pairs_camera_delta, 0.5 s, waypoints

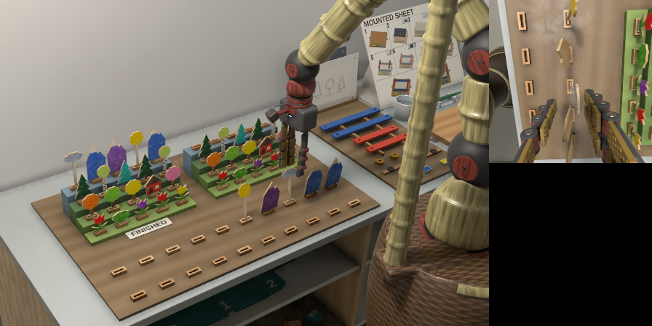R 126 3 1872, -4 84 54, -58 -46 67, 42. Base. Camera 1155, 4 -84 -55

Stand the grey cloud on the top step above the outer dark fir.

position x=-1 y=+26 z=+15 rotation rx=-0.1 ry=+0.0 rz=+0.0 grip=-1
